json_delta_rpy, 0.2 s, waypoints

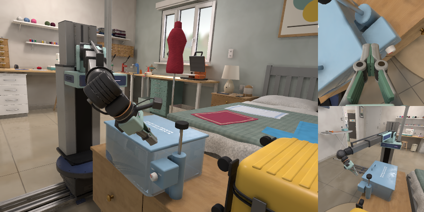R 889 -179 249, 6 70 -71, 72 -52 -46, 0. Camera 1322 -569 475, -71 68 -20, 68 73 6

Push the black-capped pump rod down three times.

{"arm": {"position": {"x": 4.0, "y": 42.6, "z": 65.1}, "rotation": {"roll": -20.3, "pitch": 1.5, "yaw": -0.4}}}
